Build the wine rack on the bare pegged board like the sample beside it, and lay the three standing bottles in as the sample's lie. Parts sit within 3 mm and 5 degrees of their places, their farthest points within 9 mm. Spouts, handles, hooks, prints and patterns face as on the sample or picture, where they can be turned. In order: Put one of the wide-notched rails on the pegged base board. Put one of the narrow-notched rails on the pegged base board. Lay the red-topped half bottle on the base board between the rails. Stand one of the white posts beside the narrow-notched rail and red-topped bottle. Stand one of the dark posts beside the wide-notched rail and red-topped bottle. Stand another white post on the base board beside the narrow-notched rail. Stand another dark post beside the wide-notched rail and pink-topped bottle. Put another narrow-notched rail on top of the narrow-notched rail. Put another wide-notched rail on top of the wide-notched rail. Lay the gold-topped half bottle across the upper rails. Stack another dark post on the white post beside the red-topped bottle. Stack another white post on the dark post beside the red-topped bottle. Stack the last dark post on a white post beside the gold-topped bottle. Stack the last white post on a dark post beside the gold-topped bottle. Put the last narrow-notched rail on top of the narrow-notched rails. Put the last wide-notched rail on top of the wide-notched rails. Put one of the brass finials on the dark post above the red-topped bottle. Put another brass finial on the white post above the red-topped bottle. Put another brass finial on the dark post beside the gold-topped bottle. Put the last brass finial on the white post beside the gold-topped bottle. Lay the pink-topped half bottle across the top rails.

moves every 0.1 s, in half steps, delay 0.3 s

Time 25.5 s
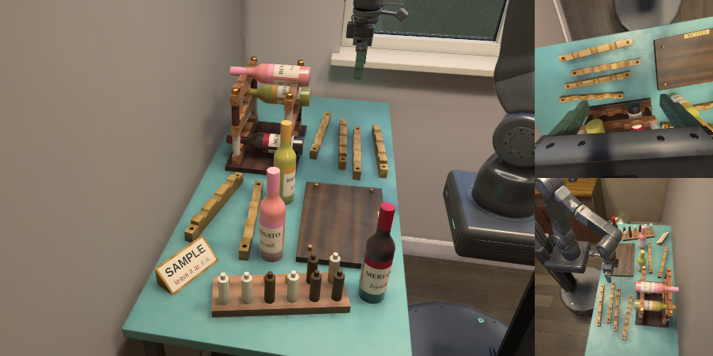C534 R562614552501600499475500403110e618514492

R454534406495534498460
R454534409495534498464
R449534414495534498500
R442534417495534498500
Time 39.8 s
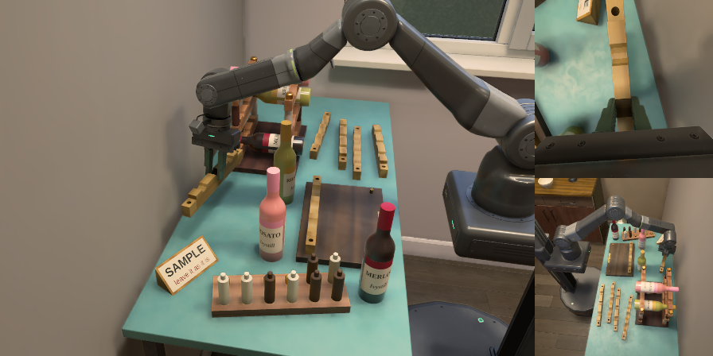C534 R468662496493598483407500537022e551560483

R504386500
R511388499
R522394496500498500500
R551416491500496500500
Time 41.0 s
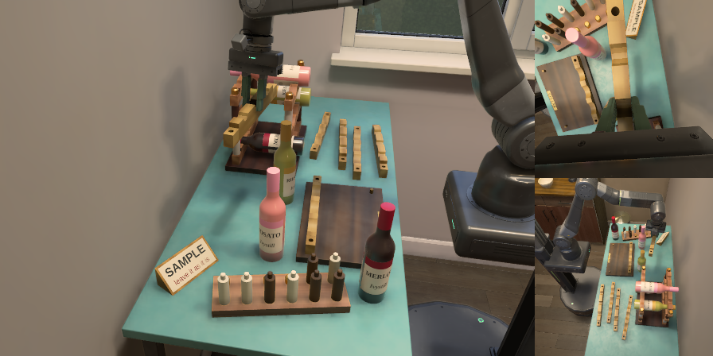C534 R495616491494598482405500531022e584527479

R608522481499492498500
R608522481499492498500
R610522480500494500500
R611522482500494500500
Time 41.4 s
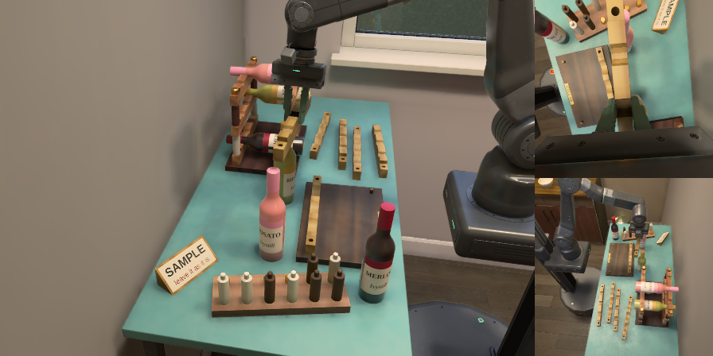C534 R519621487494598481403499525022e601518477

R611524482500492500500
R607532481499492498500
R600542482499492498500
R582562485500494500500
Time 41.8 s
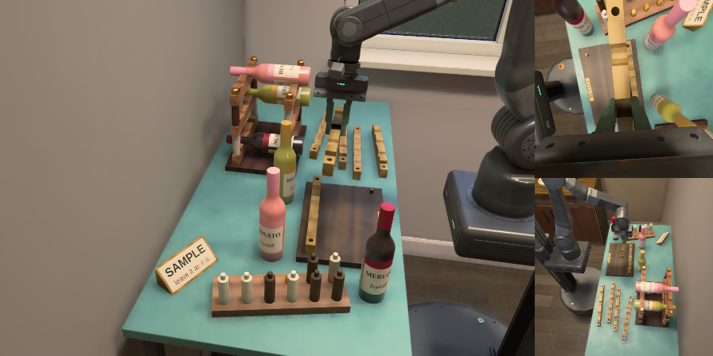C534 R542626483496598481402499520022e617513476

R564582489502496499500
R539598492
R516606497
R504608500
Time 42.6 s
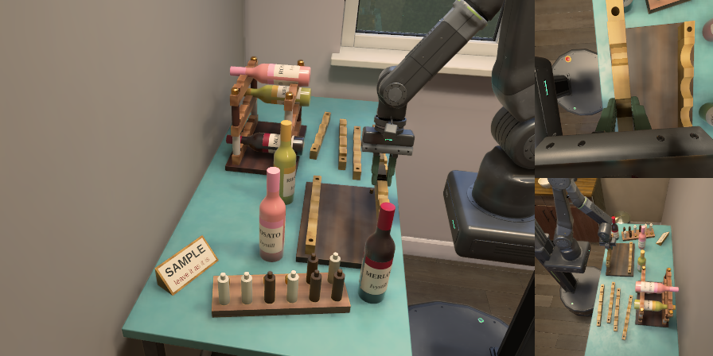C534 R569659478498598481401500513022e606517474

hold
hold
R502496499
hold
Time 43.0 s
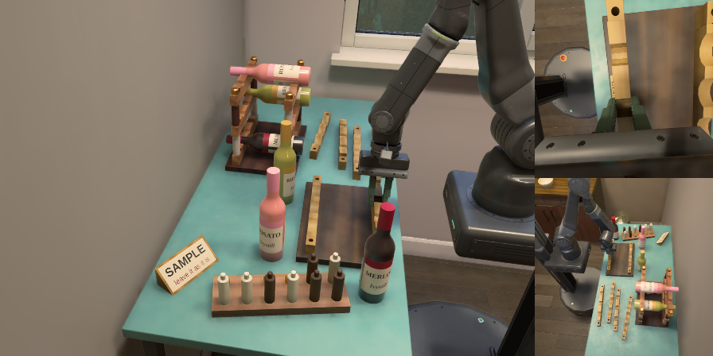C534 R569672478498598481401500514022e589524475

hold
R500510500
R498520501498498501500
R498520501
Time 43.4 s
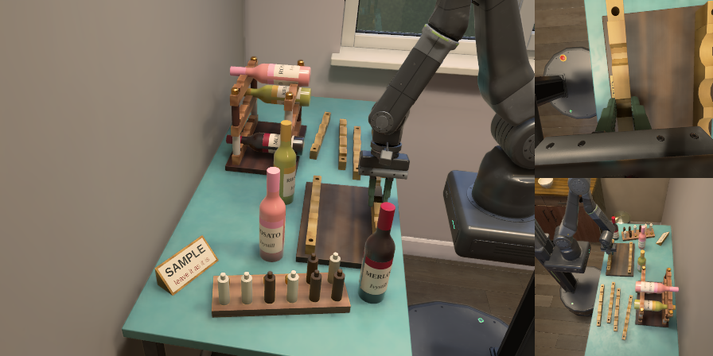C534 R569672478497598481401500514022e590524475

R500516500500500500500
R502516499
R503518501
R502522499
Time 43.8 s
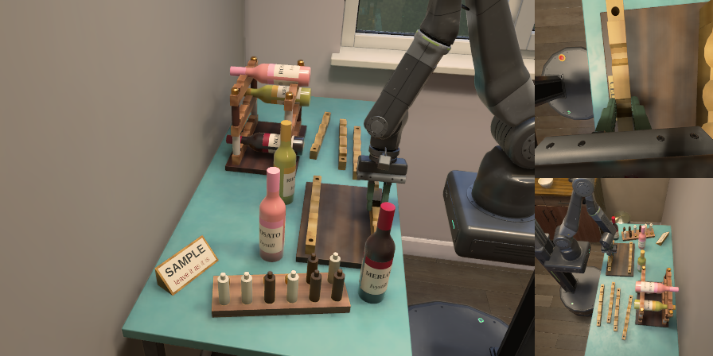C534 R568676478497598481401500513022e585526475

R502518499
R502506499
R502500499
R502498499
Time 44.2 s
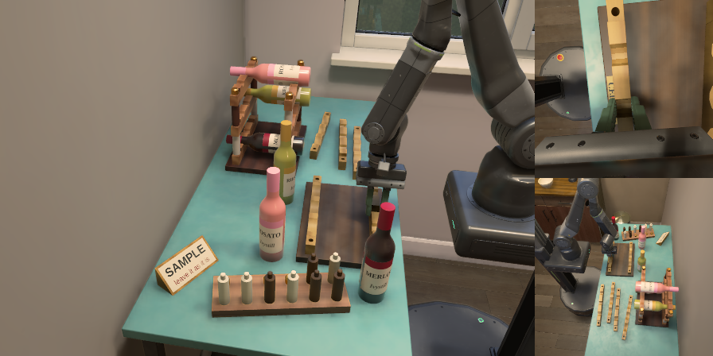C534 R568680478497598481401500513022e580530476

hold
hold
R502500499500500500514
hold
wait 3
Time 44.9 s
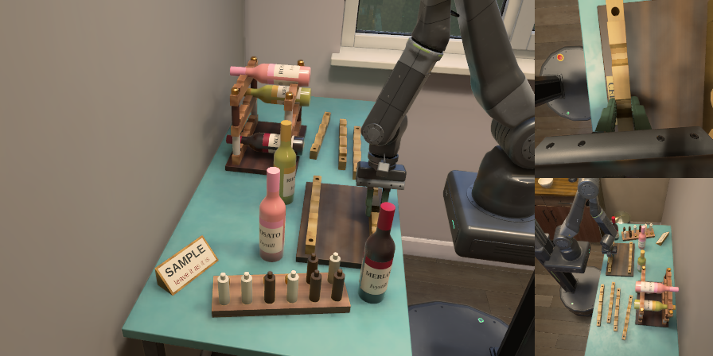C534 R568680478497598481401500513022e580530476

hold
R503486501
R503462501
R501440497494500501500
R499430489484498503500
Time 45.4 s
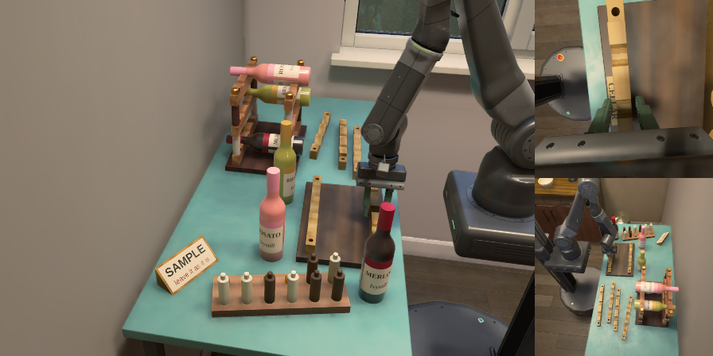C534 R568680478498598481401500513036e580530476

R496440478475498503540
R491458458466498503540
R485472443462498503540
R484478435462498503540
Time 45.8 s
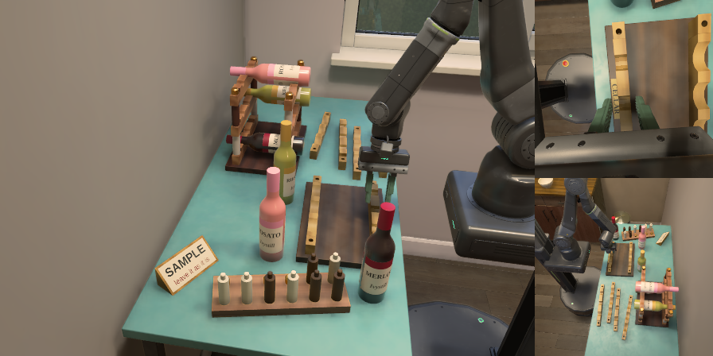C534 R568667477496596473401500512036e593522477

R484480430462498505540
R484480430462498505521
R484480430460498504500
R485480432460498504500
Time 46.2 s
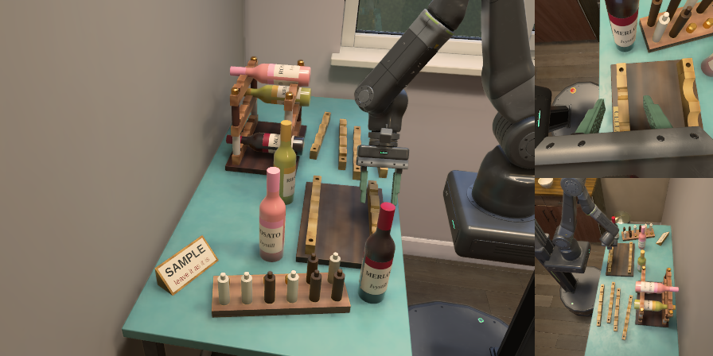C534 R565661464495586449401501511070e595521480

R484482435460498504500
R485484438462498503500
R489494450464498504500
R494510465467498505500
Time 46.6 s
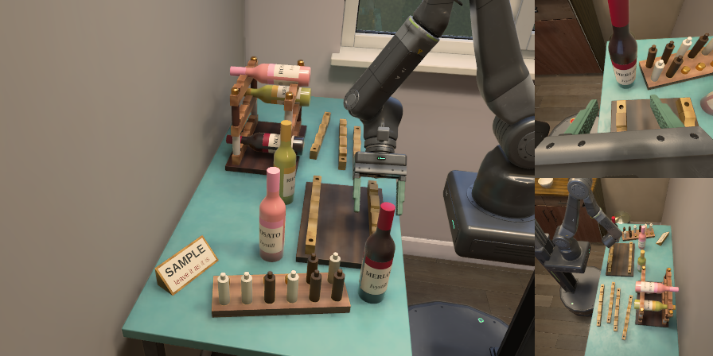C534 R561657450493568427400500509080e588525482

R498520477475500503500
R500522478487500500500
R502514481494500501500
R502506490
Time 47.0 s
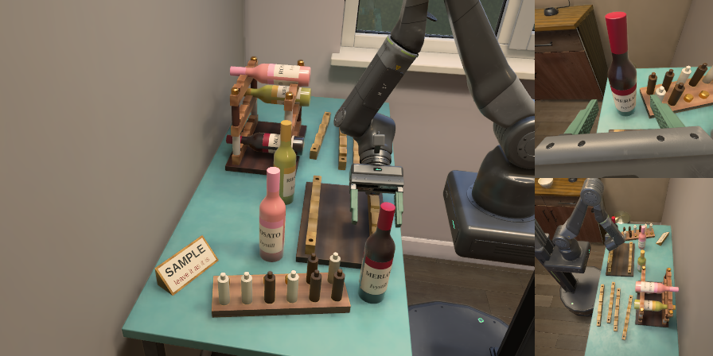C534 R559657440493547412400499508080e576534485

hold
hold
R500508482502502499500
R500518464
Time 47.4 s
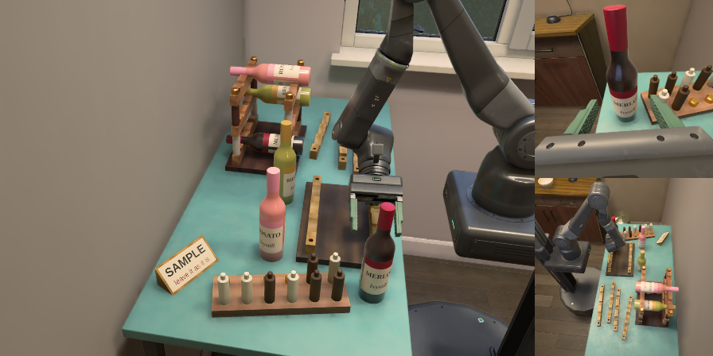C534 R559659437493543410400499508080e569539485

R500522453502502499500
R499522452
R499524452
R497522453
R498520459
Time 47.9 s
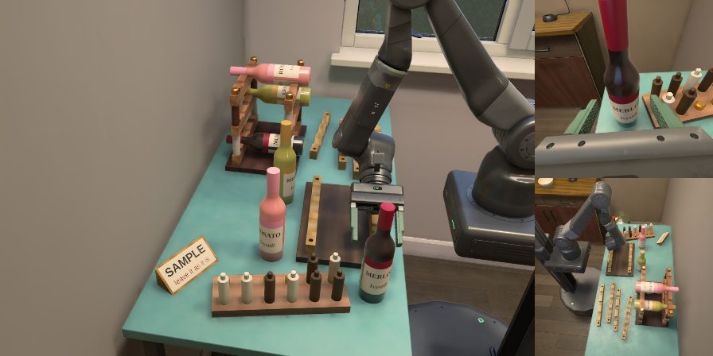C534 R559662431492544411400500509080e566542481

R499516465
R499508480
hold
hold
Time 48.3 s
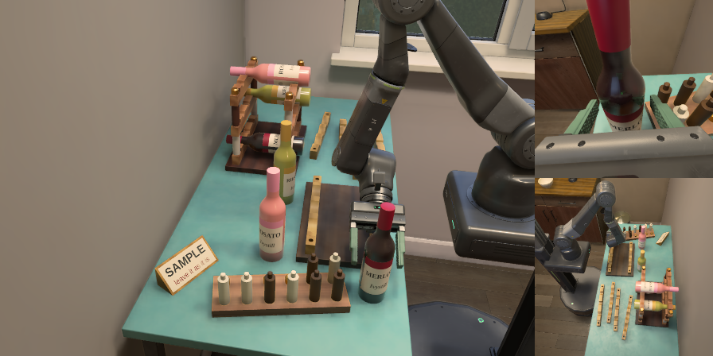C534 R558668421492545411400500509080e561547473

R503498501498500501460
R503498501498500501460
R503498501500500500460
hold
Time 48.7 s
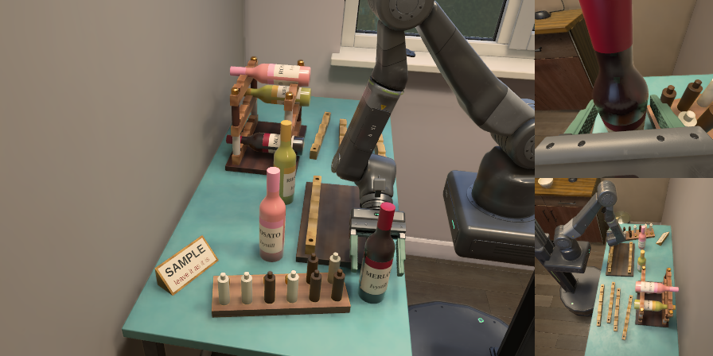C534 R557669418492544411400500509080e560548470

hold
hold
hold
hold
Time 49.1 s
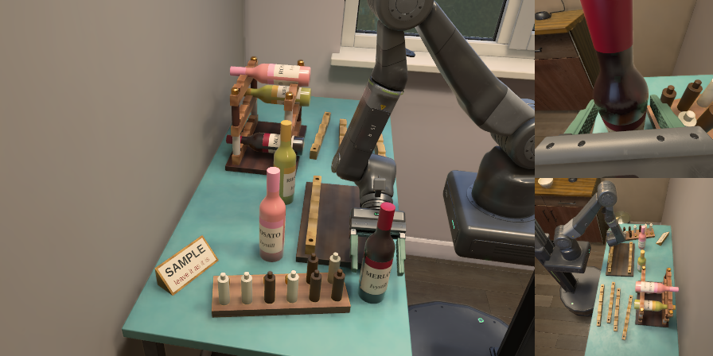C534 R557669418492544411400500509080e560548471

hold
R503500501500500500460
R503500501500500500490
R503500501500500500490
R503500501500500500490
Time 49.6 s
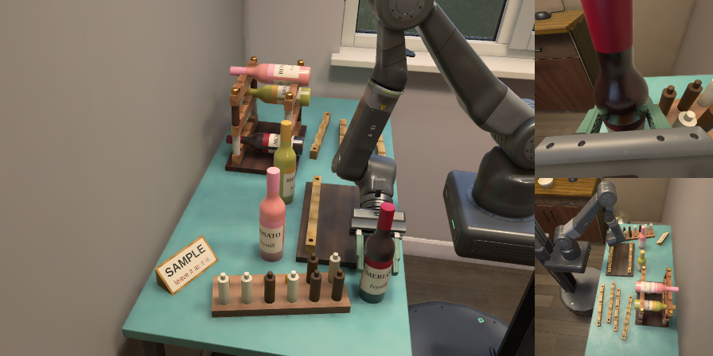C534 R557669418492544411400500509058e560548471

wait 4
R503476501502498504500
R504452503506494508500
R508430507514488515500
R511420514521482521500
R518428523523480524500
R526444532523480524500
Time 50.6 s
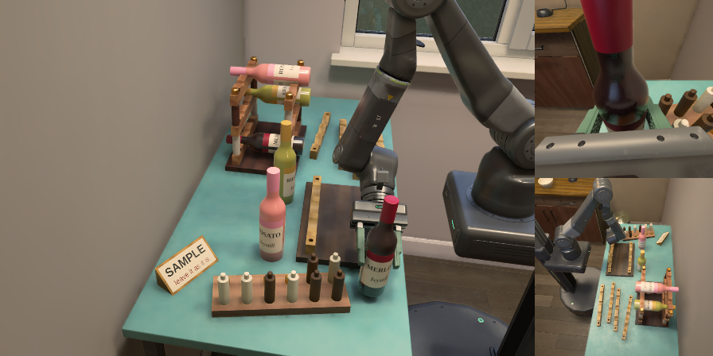C534 R558663418493547412400496506058e565543470

R537462544523480524500
R544474554523480524500
R552490566522480523500
R556504573522480523500
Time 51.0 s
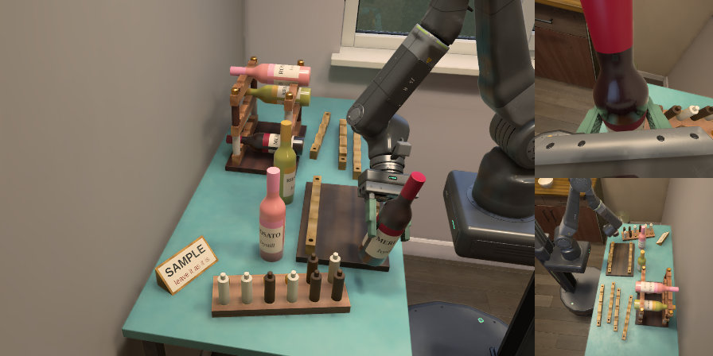C534 R562649424495561421403479490058e589524469

R553512577523480524500
R548514577525480524500
R538512577525480524500
R528512575525480524500
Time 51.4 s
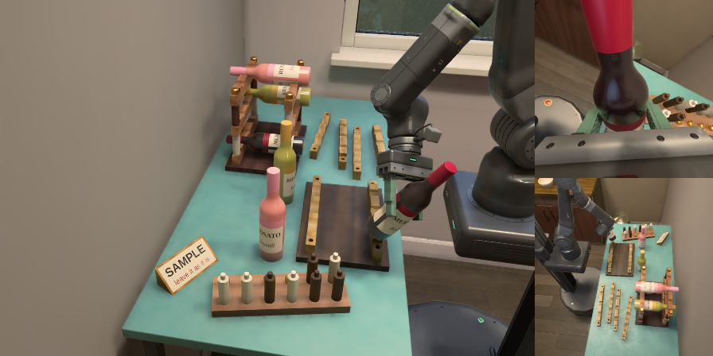C534 R573649438494572431411465471058e604517473

R516514574525480524500
R505514573525480524500
R493512572523480524500
R484512572523480524500
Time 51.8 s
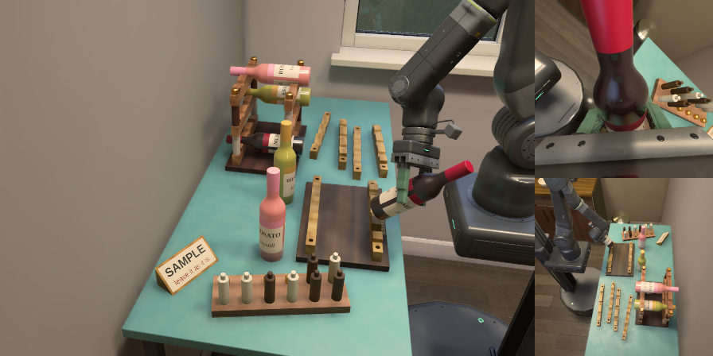C534 R580652454490582444423457452058e613514476

R474512570525480524500
R464510567525480524500
R452510566525480524500
R442510564525480524500
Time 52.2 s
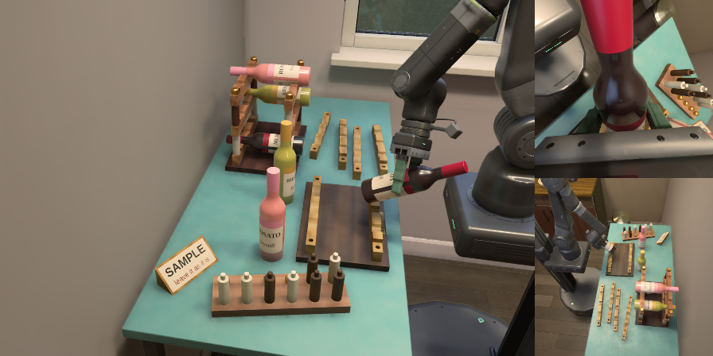C534 R578655469482588456440454434058e614514480

R430510563525480524500
R423510562525480524500
R417510563524480526500
R417510558524480526500
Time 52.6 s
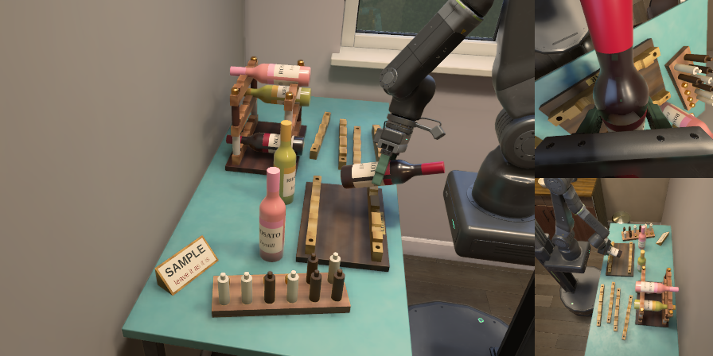C534 R567658483472591468459459419058e610516483

R432520548522482523500
R452534534521484521500
R476542519513490514500
R493540508505496506500
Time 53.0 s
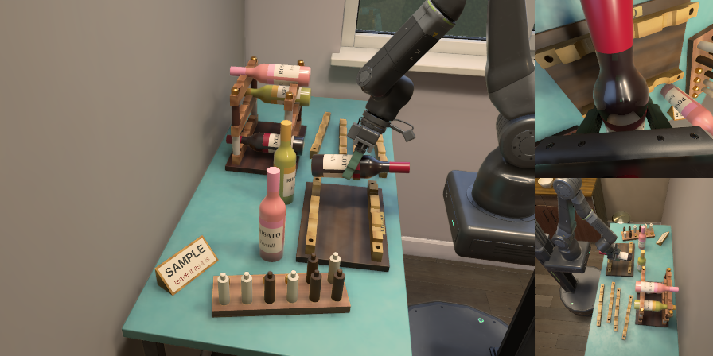C534 R549661495459589479479468408058e601519488

R503524501
R504506500501500502500
R504498498
hold
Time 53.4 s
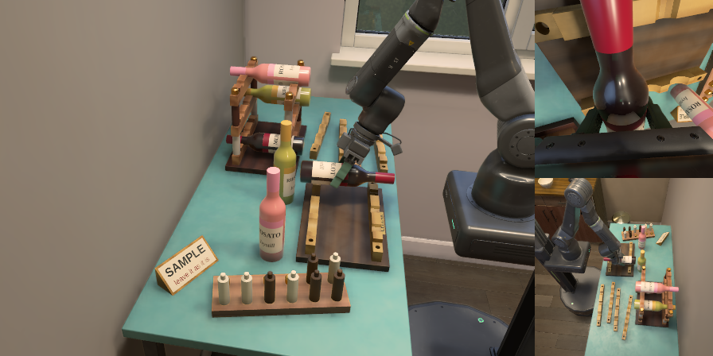C534 R544670499454587483487474404058e590526495

hold
hold
hold
hold
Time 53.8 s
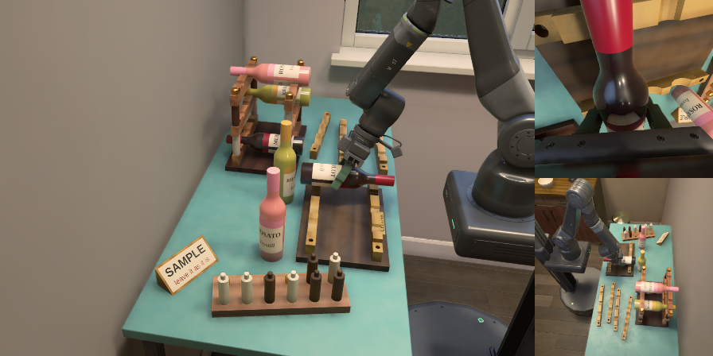C534 R544670499453587483487474404058e588527497

R504496498
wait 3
R502512499
R500528500501498502500
R501530502
R503522501
R504516500
